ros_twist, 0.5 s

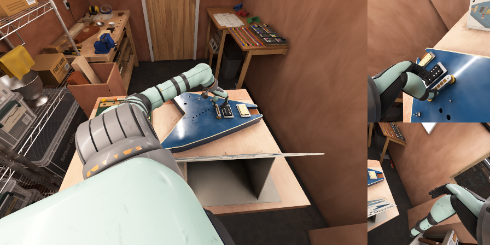R 341 38 573, 0 0 -100, 100 0 0, 81, tips 13 -10 103, 18 89 104, 3 90 105. L 454 471 84, -2 0 -100, -92 39 2, 22, tips 12 -22 105, 20 -57 105, 6 -56 105. Base. Head 60 49. Camera 32 71 605, 32 57 -75, 87 -50 0

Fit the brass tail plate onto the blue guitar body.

right_twist: {linear: {x: 0.000, y: 0.000, z: 0.000}, angular: {x: 0.00, y: 0.00, z: 0.00}}
right_gripper: {position: 0.081}
right_thumb: {thumb_x: 0.000, thumb_y: 0.000, thumb_z: 0.000}
right_index: {index_x: 0.000, index_y: 0.000, index_z: 0.000}
right_middle: {middle_x: 0.000, middle_y: 0.000, middle_z: 0.000}
left_twist: {linear: {x: 0.000, y: 0.000, z: 0.025}, angular: {x: 0.00, y: 0.00, z: 0.00}}
left_gripper: {position: 0.022}
left_thumb: {thumb_x: 0.000, thumb_y: 0.000, thumb_z: 0.000}
left_index: {index_x: 0.000, index_y: 0.000, index_z: 0.000}
left_middle: {middle_x: 0.000, middle_y: 0.000, middle_z: 0.000}
cmd_vel: {linear: {x: 0.000, y: 0.000}, angular: {z: 0.000}}
head: {pan: 0.00, tilt: 0.00}
